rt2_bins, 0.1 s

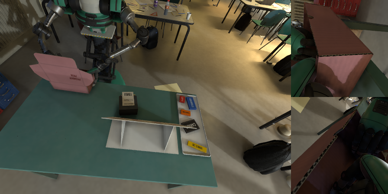R 571 -45 795, 27 3 -96, -6 100 1, 0, tips 9 41 122, 21 39 121, 4 51 126, -12 51 122, -27 53 109. L 575 100 808, 64 3 -77, 1 100 5, 14, tips 15 -35 124, 21 -65 126, 4 -63 126, -12 -63 121, -27 -63 109. Base. Camera 1220 448 1557, -62 6 -78, -7 99 13

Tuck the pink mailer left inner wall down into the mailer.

0 128 128 128 128 128 128 255 128 128 128 128 128 128 128 128 128 128 128 128 128 128 128 128 128 128 128 128 128 229 129 122 127 127 131 127 128 130 128 128 128 128 128 128 128 128 128 128
